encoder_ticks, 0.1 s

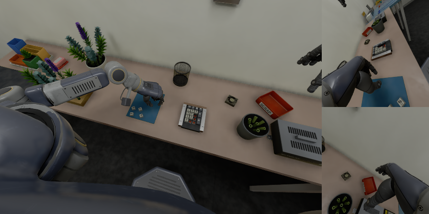R joints 59 81 -52 98 65 -96 25, 517 -313 1164, 0 0 -100, 100 0 0, 96, tips 15 -12 123, 21 106 124, 4 106 125, -13 107 122, -28 104 102. L joints 69 69 -101 107 89 -51 -35, 415 146 929, 2 -6 -100, -39 92 -7, 11, tips 15 -28 124, 15 -64 125, 6 -43 74, -10 -40 65, -21 -39 59. Torso joints 622. Base. Head 17 59. Camera 99 20 1468, 49 15 -86, 30 -95 0
2723,2967,1462,3157,2788,952,2335,96,15,-12,123,21,106,124,4,106,125,-13,107,122,-28,104,102,2833,2836,901,3268,3060,1472,1654,11,15,-28,124,15,-64,125,6,-43,74,-10,-40,65,-21,-39,59,622,0,0,2048,2245,2717

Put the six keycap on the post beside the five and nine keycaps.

2723,2966,1461,3158,2787,953,2335,96,15,-12,123,21,106,124,4,106,125,-13,107,122,-28,104,102,2948,2848,875,3276,3066,1467,1631,7,15,-31,123,15,-61,124,6,-43,72,-10,-40,64,-21,-39,58,622,0,0,2048,2245,2716
